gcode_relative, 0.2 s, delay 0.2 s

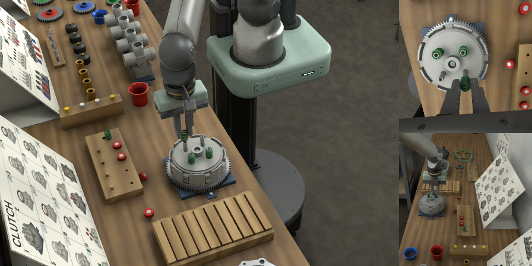R 351 -337 129, 0 0 -100, 0 -100 0, 15. Base. Camera 1284 -608 1024, -69 23 -68, 36 93 -5

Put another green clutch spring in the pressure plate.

G91 G1 X-0.1 Y-0.4 Z-13.1 A0.0 B0.0 C0.0 S0.2
